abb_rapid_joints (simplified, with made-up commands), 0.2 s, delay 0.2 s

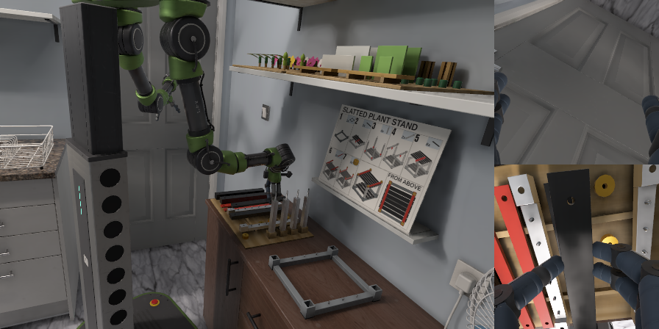R joints 12 6 86 39 -85 99, 526 -240 898, 1 0 -100, -38 -93 0, 25, tips 0 -20 145, 12 22 146, -12 22 147. L joints 41 36 76 -30 -114 -46, 532 686 1110, 33 34 -88, -94 6 -33, 126, tips 0 75 145, 12 -74 147, -12 -74 147. Torso joints 771. Base. Camera -440 -1066 1471, 66 68 -32, 73 -67 8
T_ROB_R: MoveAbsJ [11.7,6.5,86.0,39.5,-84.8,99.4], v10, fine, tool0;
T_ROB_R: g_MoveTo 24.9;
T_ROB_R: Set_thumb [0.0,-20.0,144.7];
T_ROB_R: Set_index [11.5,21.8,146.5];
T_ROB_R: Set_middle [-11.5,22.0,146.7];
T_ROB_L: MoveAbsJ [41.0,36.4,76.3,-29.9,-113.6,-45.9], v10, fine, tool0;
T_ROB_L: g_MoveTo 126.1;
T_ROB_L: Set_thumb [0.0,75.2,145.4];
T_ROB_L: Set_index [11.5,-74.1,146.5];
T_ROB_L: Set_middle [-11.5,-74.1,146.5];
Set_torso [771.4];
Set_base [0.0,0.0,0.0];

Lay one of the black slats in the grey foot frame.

T_ROB_R: MoveAbsJ [19.6,4.7,103.6,38.7,-94.7,113.4], v400, fine, tool0;
T_ROB_R: g_MoveTo 10.0;
T_ROB_R: Set_thumb [0.0,-7.4,140.6];
T_ROB_R: Set_index [11.5,11.7,143.7];
T_ROB_R: Set_middle [-11.5,11.3,143.7];
Set_base [0.0,-0.1,0.0];
